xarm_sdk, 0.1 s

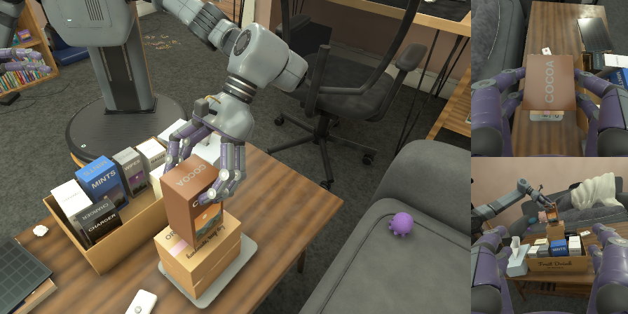R 544 -73 343, 58 81 -7, 78 -58 -22, 151, tips 22 -87 176, 22 87 176, -22 87 176, -22 -87 176. L 880 382 313, 44 -47 -76, -72 -70 1, 75, tips 22 47 176, 22 -47 176, -22 -47 176, -22 47 176. Camera 1269 421 755, -72 7 -70, 8 100 2
right.set_servo_cartesian([544.2, -73.3, 342.8, -107.8, -76.6, -18.2])
right.set_gripper_position(850)
right.move_thumb(22.1, -87.4, 176.0)
right.move_index(22.1, 87.2, 176.1)
right.move_middle(-22.1, 87.2, 176.1)
right.move_ring(-22.1, -87.2, 176.1)
left.set_servo_cartesian([880.2, 382.2, 313.2, 179.0, -40.4, -45.1])
left.set_gripper_position(420)
left.move_thumb(22.1, 46.8, 175.9)
left.move_index(22.1, -47.1, 176.0)
left.move_middle(-22.1, -47.1, 176.3)
left.move_ring(-22.1, 46.7, 175.9)

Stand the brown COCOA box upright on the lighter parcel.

right.set_servo_cartesian([544.0, -73.3, 343.1, -107.6, -76.6, -18.3])
left.set_servo_cartesian([882.1, 383.4, 311.8, 179.6, -40.4, -45.2])
left.set_gripper_position(336)
left.move_thumb(22.1, 42.9, 175.4)
left.move_index(22.1, -39.0, 175.3)
left.move_middle(-22.1, -39.4, 175.6)
left.move_ring(-22.1, 37.8, 175.0)
